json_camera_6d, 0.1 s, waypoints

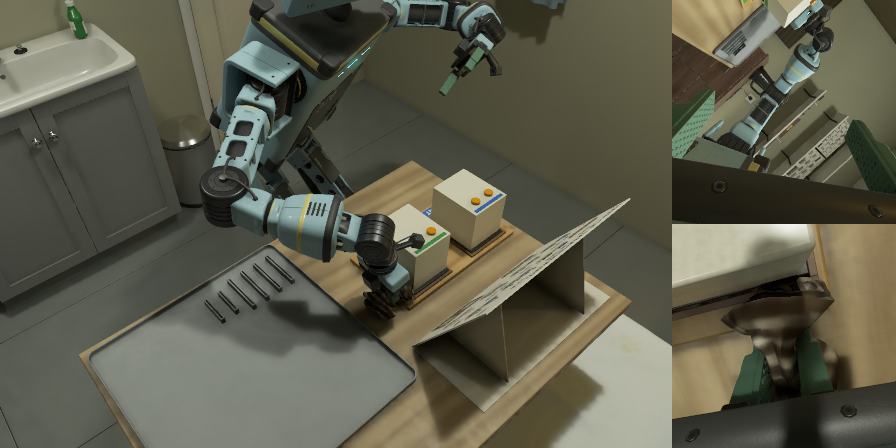R 117 152 1269, 20 61 77, 62 53 -58, 19. L 306 -369 1481, -51 74 -44, 35 -29 -89, 110. Base. Camera 1029, -4 -72 -69
{"right": {"position": [0.117, 0.152, 1.269], "rotation": [0.761, -0.591, 0.266, 0.616, 0.532, -0.581], "gripper": 0.019}, "left": {"position": [0.306, -0.369, 1.481], "rotation": [0.783, 0.613, 0.109, 0.351, -0.289, -0.891], "gripper": 0.110}, "base": [0.000, 0.000, 0.000]}

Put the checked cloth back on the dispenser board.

{"right": {"position": [0.117, 0.151, 1.269], "rotation": [0.763, -0.590, 0.264, 0.614, 0.534, -0.581], "gripper": 0.059}, "left": {"position": [0.306, -0.369, 1.481], "rotation": [0.781, 0.615, 0.105, 0.347, -0.289, -0.892], "gripper": 0.110}, "base": [0.000, -0.001, 0.000]}
